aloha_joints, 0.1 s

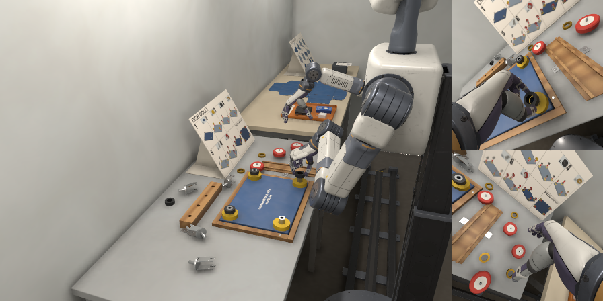R joints -5 55 11 115 54 -86 13, 428 -425 186, -24 0 -97, 97 2 -24, 96, tips 15 -12 123, 21 106 124, 4 106 125, -13 107 122, -28 104 102. L joints 21 -3 -76 101 -17 -101 74, 348 -130 77, 0 0 -100, -100 -4 0, 20, tips 15 -22 124, 15 -68 125, 7 -45 63, -10 -43 56, -22 -42 51. Torso joints 803. Base. Camera 78 1219 847, 36 -82 -44, -92 -38 -4
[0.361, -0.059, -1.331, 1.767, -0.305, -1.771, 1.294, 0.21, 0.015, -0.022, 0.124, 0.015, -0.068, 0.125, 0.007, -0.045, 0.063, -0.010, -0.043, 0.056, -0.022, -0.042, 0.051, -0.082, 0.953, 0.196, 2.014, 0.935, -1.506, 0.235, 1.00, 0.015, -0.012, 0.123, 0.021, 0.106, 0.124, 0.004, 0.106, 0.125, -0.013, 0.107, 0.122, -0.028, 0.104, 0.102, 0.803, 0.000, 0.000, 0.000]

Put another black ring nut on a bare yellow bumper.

[0.361, -0.057, -1.334, 1.764, -0.303, -1.767, 1.298, 0.05, 0.017, -0.041, 0.120, 0.018, -0.050, 0.120, 0.007, -0.045, 0.063, -0.011, -0.042, 0.056, -0.021, -0.041, 0.052, -0.082, 0.953, 0.196, 2.015, 0.935, -1.507, 0.235, 1.00, 0.015, -0.012, 0.123, 0.021, 0.106, 0.124, 0.004, 0.106, 0.125, -0.013, 0.107, 0.122, -0.028, 0.104, 0.102, 0.803, 0.000, 0.000, 0.000]
